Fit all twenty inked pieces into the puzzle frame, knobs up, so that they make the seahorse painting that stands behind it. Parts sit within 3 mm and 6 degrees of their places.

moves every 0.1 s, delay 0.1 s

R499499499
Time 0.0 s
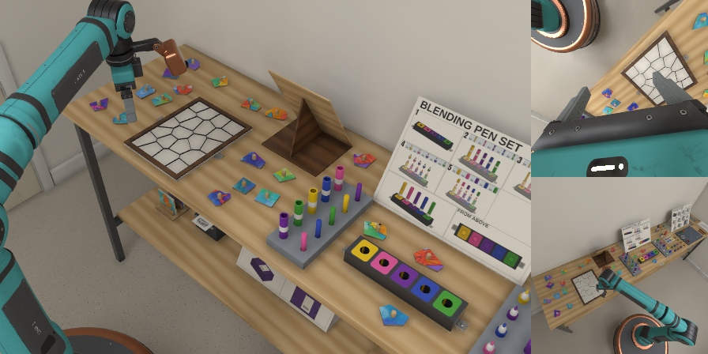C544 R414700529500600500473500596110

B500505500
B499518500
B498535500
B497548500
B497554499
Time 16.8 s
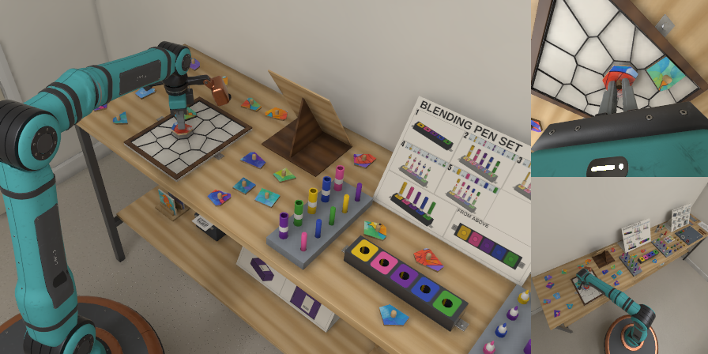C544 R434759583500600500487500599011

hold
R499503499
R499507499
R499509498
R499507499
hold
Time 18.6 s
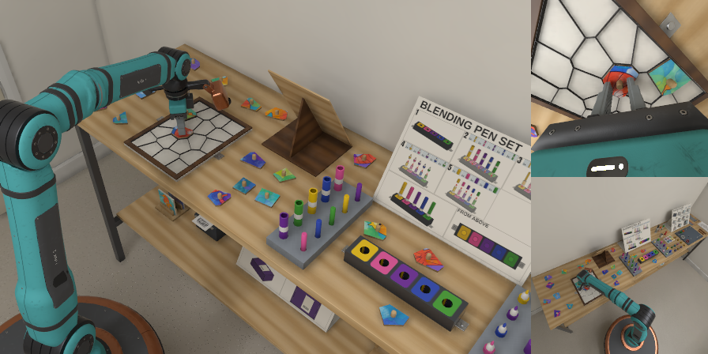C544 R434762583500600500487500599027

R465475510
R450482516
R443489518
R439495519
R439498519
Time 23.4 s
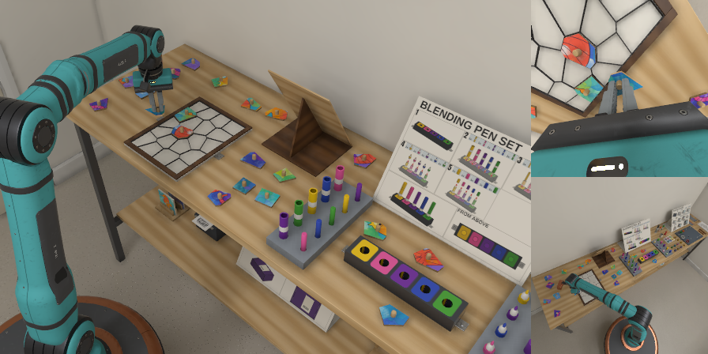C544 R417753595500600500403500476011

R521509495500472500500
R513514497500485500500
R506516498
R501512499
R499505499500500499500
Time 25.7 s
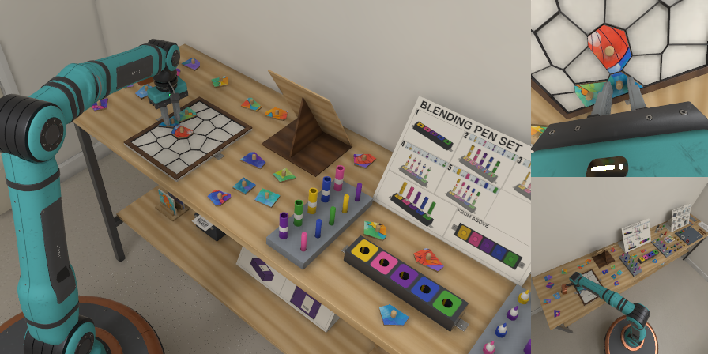C544 R425762594500600500421500439027

R516474467
R523482454
R527488447
R529495444
R529497443
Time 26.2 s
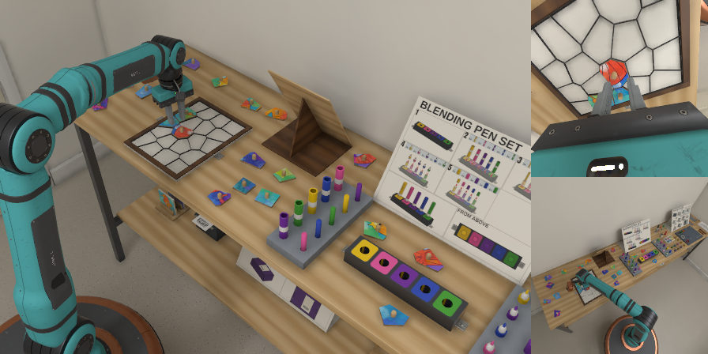C544 R432753580500600500421500439027

R529499443
R529499443
R530499444
R530498444
R530499443
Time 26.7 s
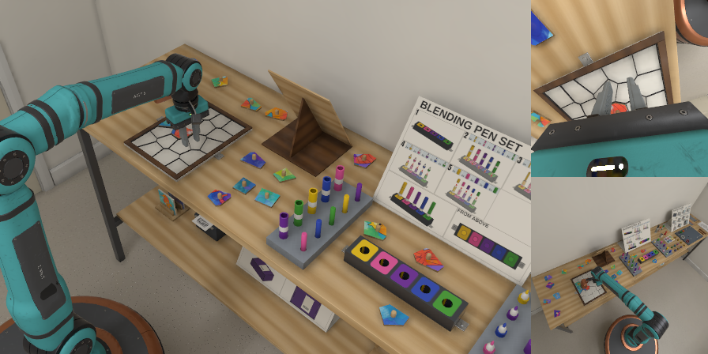C544 R446752554500600500421500439027

R529498443
R529499443
R529498444
R527499448
R524499454
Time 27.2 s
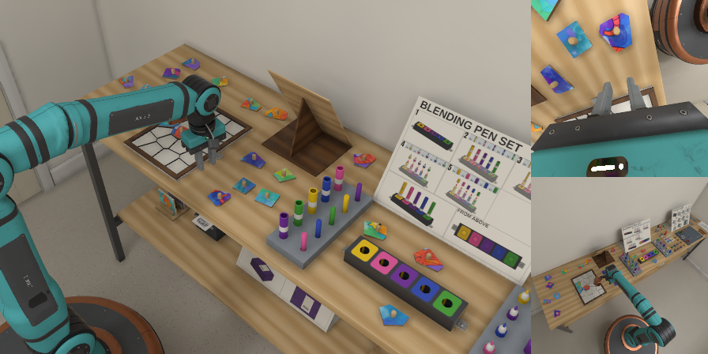C544 R458752529500600501421500439027

R517503467
R510507480
R504506492
R501503497
hold
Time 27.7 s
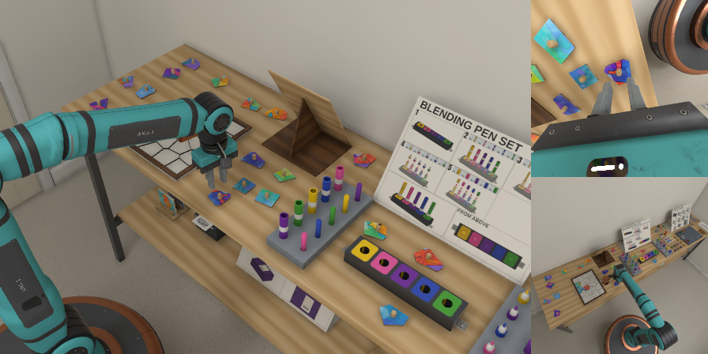C544 R466754516500600500421500439027

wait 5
R499499500
hold
hold
hold
R501509498
R502519497
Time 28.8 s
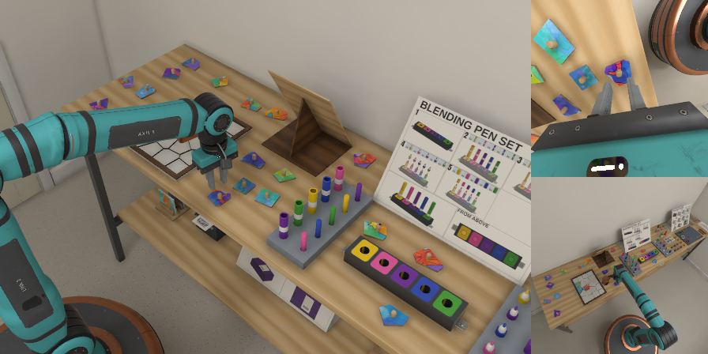C544 R466755516500600500421500439027

R502525496
R500522497
R499515498
R499509499
hold
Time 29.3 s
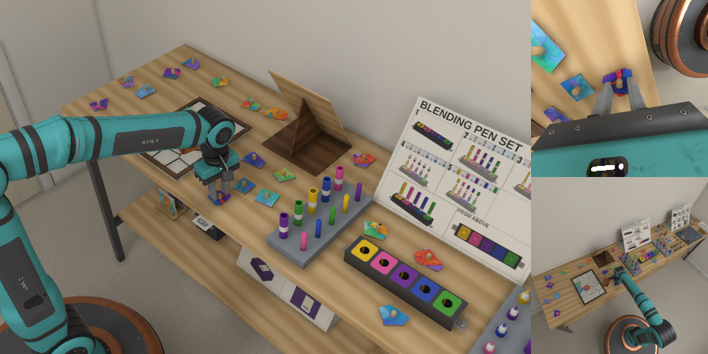C544 R466764515500600500421500439027

R500501500
hold
R499499499500500500473
hold
R499498499
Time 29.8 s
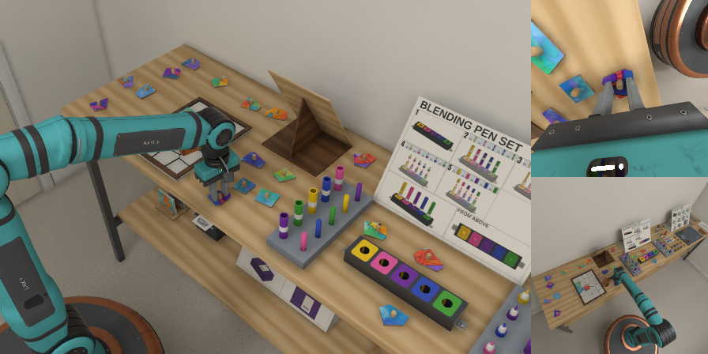C544 R466765515500600500421500439013

hold
hold
hold
R499488500
R496477504501501500500
R487468516501506500500
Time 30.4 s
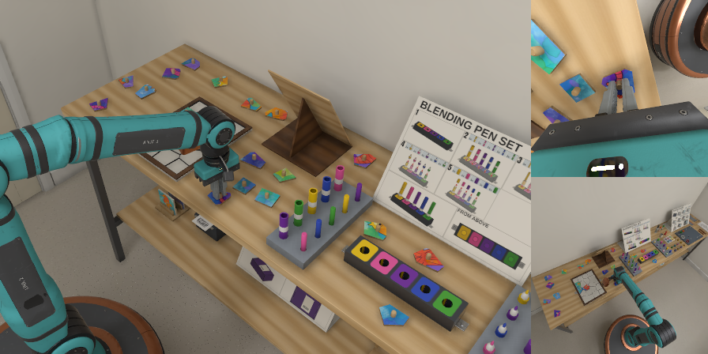C544 R466763515500600500421500439011

R476470529500514500500
R467478541500527500500
R462486547500538500500
R461493549501545500500
R460497550501548501500
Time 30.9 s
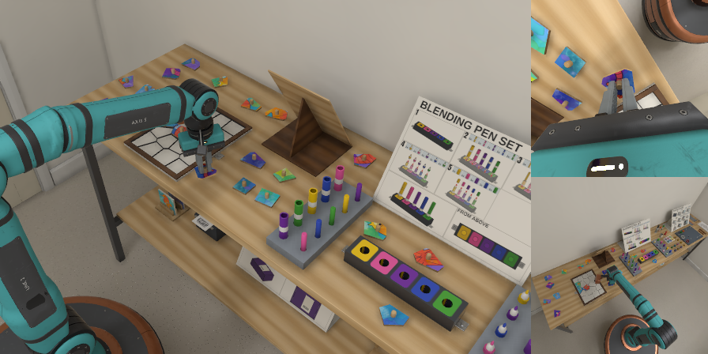C544 R456753528501600500407500464011

R460499549501548501500
R460499549501548500500
R461499549501548500500
R461500549501548500500
R461500549501548500500
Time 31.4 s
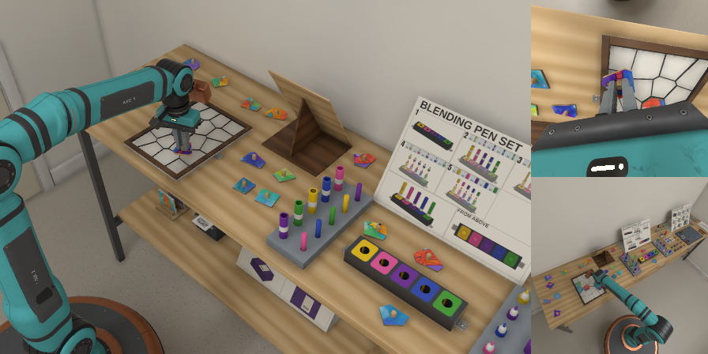C544 R438753553500600500410500543011

R462501547501547500500
R467505540501538500500
R475510531501527501500
R485515517500514501500
R494517507
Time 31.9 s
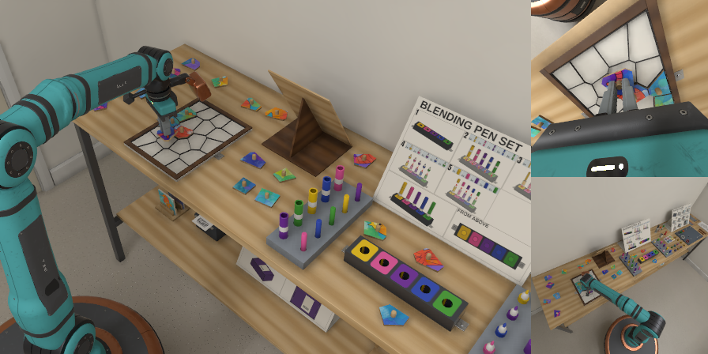C544 R423755572500600500450500586011

R498512500
hold
hold
hold
hold
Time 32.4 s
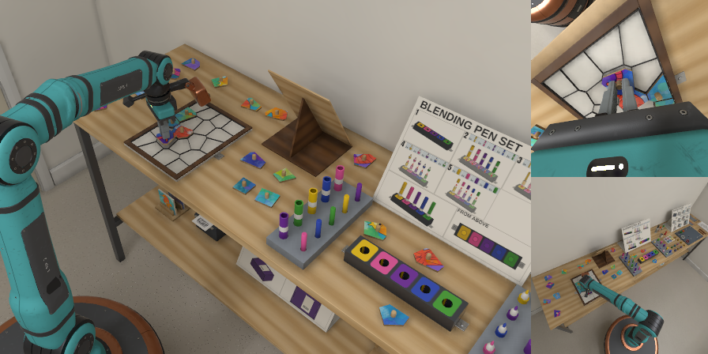C544 R423759573500600500452500588011

R500503499
R500507499
R499508499
R499506499
R499503499
R500502499501500500516
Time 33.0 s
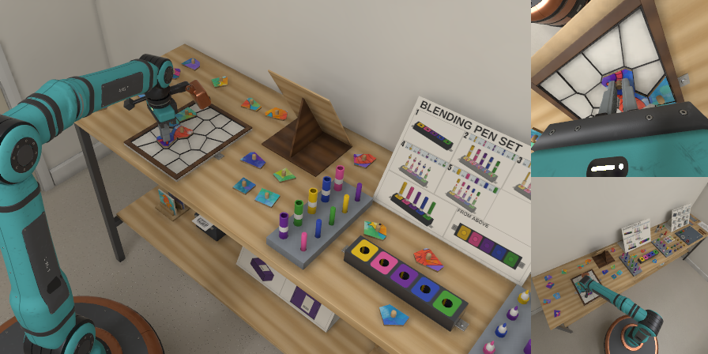C544 R423762573500600500452500588011

hold
hold
hold
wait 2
R500488498
R503479496
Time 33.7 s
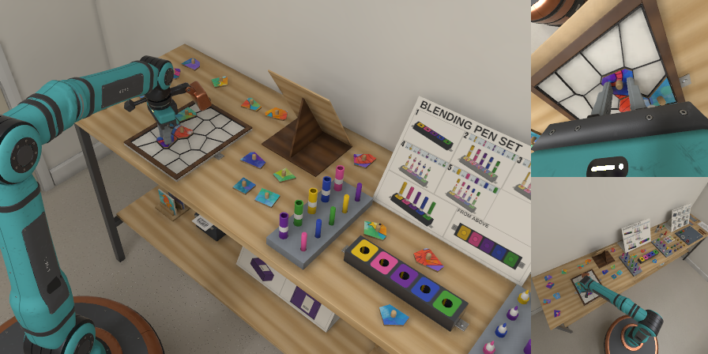C544 R423763573500600501452499588027

R514472487500502499500
R527474478500505500500
R539481469500510500500
R546488464500514500500
R549494462499517499500
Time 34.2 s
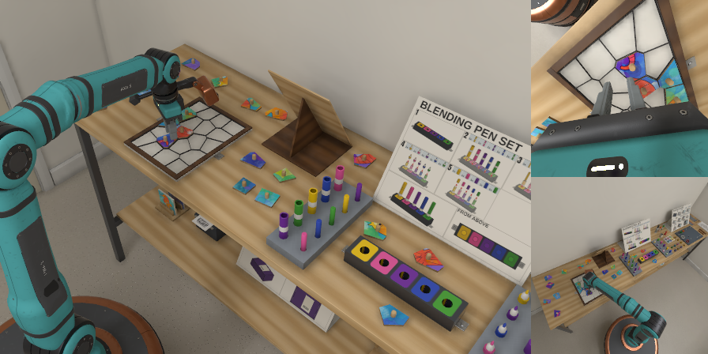C544 R431754566500600501457499590027

R550497461499519499500
R550499461500519500500
R550500461500519500500
R550500461500518499500
R550499461499518499500
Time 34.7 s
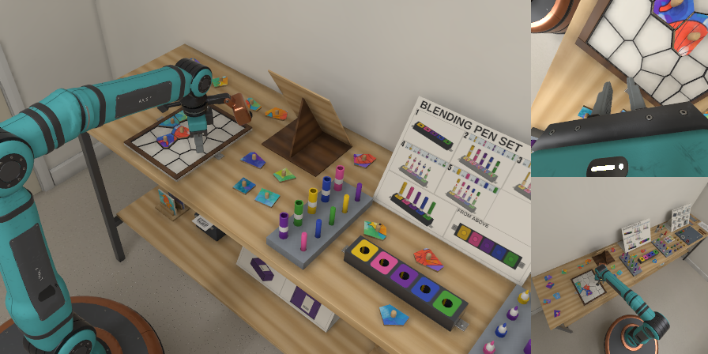C544 R453752549499600501483499599027

R550499461499518499500
R549499461499519500500
R546500465500517499500
R540500469500515499500
R528503478
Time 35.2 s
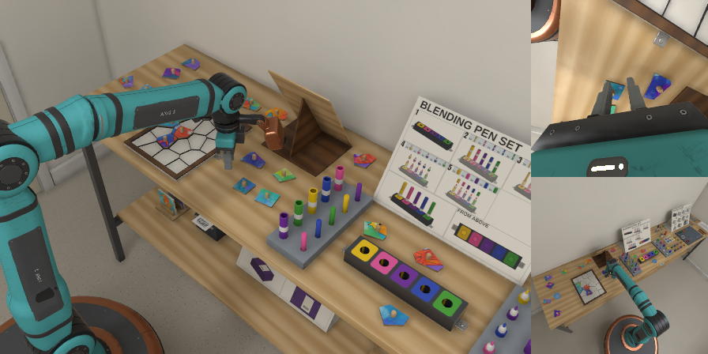C544 R473753534499600500509500600027

R516506486
R507506494
hold
hold
hold
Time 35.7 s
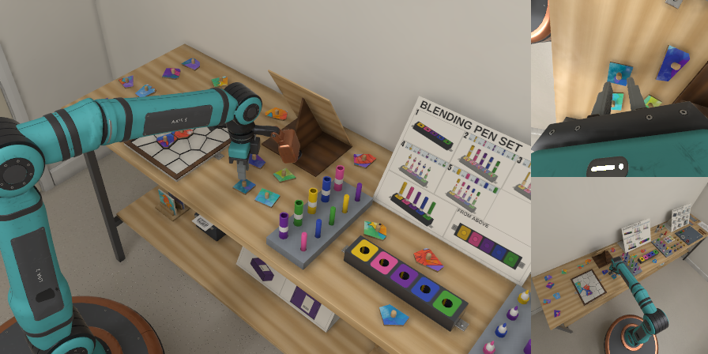C544 R483755526500600500519500598027

R499508499
R500518498500501500500
R500524498
R500522498
R500515499
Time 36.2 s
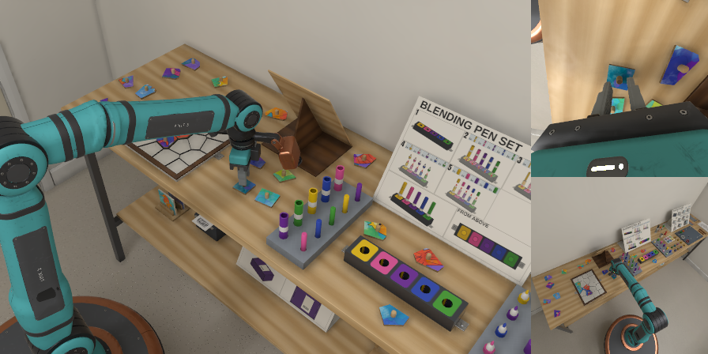C544 R483761526500600500520500598027

R500509499
R499504499
hold
hold
R500498499500500500473
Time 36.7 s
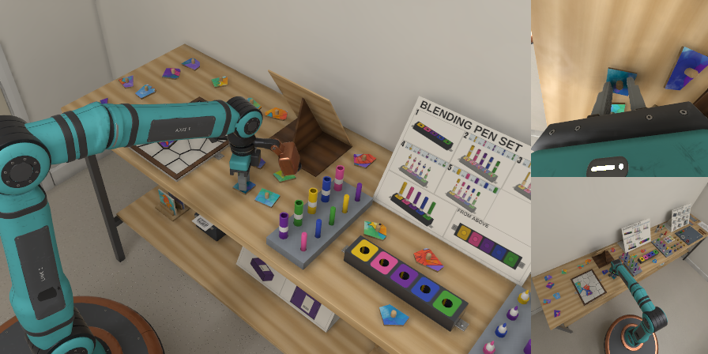C544 R483765526500600500520500598027

hold
hold
hold
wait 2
R498487500
R494476501500499500500
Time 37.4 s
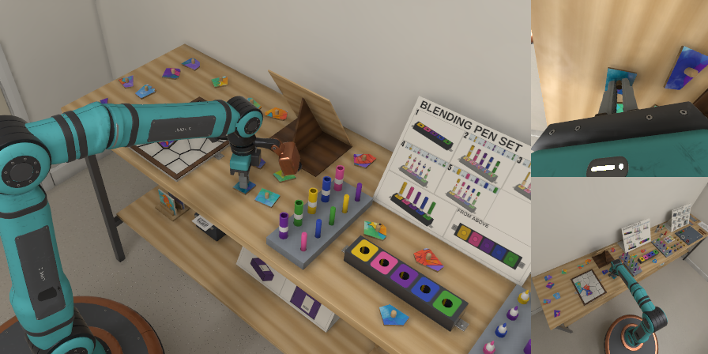C544 R483765526500600500520500598011

R481468506500493500500
R466471512500485500500
R455478517500472500500
R451486518500461500500
R450493518500454500500
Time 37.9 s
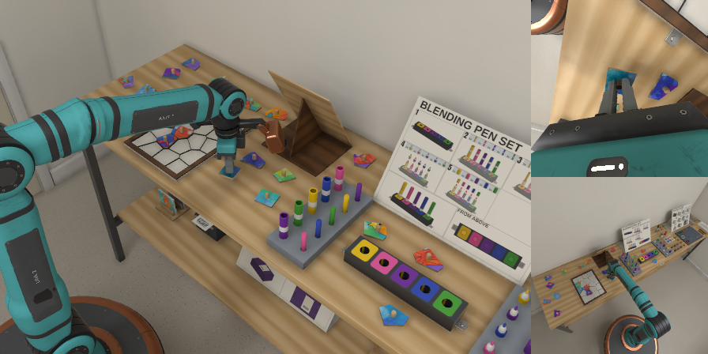C544 R473754530500600500503500600011

R451497518501451501500
R451499518501451501500
R452499518501451501500
R451500518500451500500
R452501517500453501500
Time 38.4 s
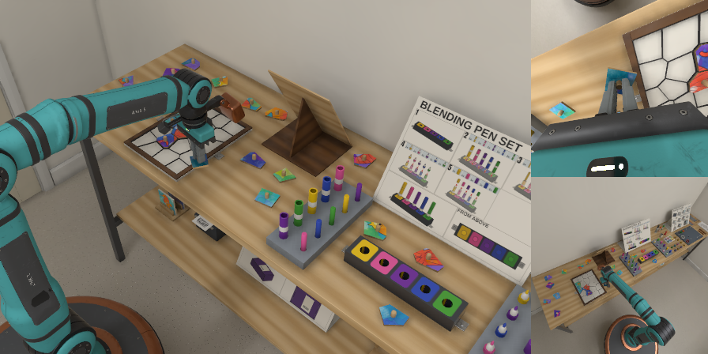C544 R449752539501600500429501571011

R458505515500462501500
R467510511501473501500
R480516507501485501500
R490518502
R497513500
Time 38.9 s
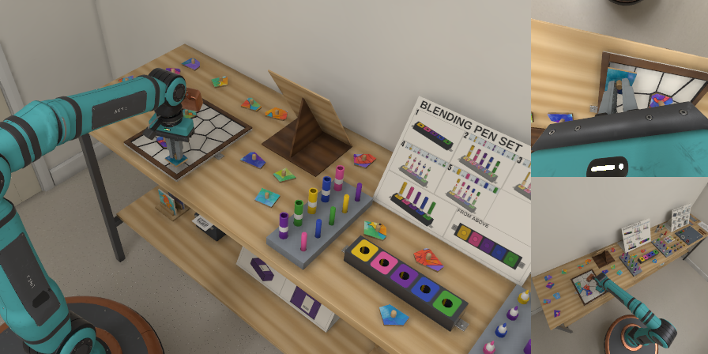C544 R434757545500600500405500531011

hold
hold
hold
R500502499
R500506499
R500508499
